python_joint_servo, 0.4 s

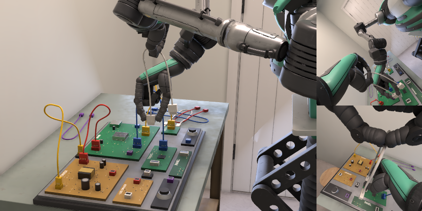R joints 120 -2 -111 107 61 -58 131, 381 210 156, -5 39 -92, 100 4 -3, 9, tips 15 29 125, 15 63 126, 7 44 74, -10 40 66, -22 39 60. L joints 87 93 -69 120 153 -66 -76, 366 210 303, 14 -46 -87, 5 89 -46, 0, tips 17 -40 107, 19 -52 109, 7 -45 63, -10 -43 56, -22 -42 51. Torso joints 247. Base. Camera 111 1153 514, 25 -91 -32, -97 -26 0
right.servo_j([2.093, -0.037, -1.932, 1.875, 1.057, -1.012, 2.288])
right.gripper.move(0.009)
right.move_thumb(0.015, 0.029, 0.125)
right.move_index(0.015, 0.063, 0.126)
right.move_middle(0.007, 0.044, 0.074)
right.move_ring(-0.010, 0.040, 0.066)
right.move_little(-0.022, 0.039, 0.060)
left.servo_j([1.522, 1.630, -1.213, 2.094, 2.675, -1.143, -1.325])
left.gripper.move(0.000)
left.move_thumb(0.017, -0.040, 0.107)
left.move_index(0.019, -0.052, 0.109)
left.move_middle(0.007, -0.045, 0.063)
left.move_ring(-0.010, -0.043, 0.056)
left.move_little(-0.022, -0.042, 0.051)
torso.move(0.247)
base.move(0.000, 0.000, 0.000)

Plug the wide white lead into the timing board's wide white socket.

right.servo_j([1.969, -0.015, -1.988, 1.925, 0.872, -1.091, 2.396])
right.gripper.move(0.000)
right.move_thumb(0.016, 0.039, 0.122)
right.move_index(0.017, 0.053, 0.123)
right.move_middle(0.007, 0.044, 0.072)
right.move_ring(-0.010, 0.040, 0.064)
right.move_little(-0.021, 0.039, 0.057)
left.servo_j([1.449, 1.619, -1.284, 2.156, 2.639, -1.021, -1.410])
left.move_thumb(0.018, -0.049, 0.102)
left.move_index(0.021, -0.043, 0.103)
left.move_ring(-0.011, -0.042, 0.056)
left.move_little(-0.021, -0.042, 0.051)
torso.move(0.245)
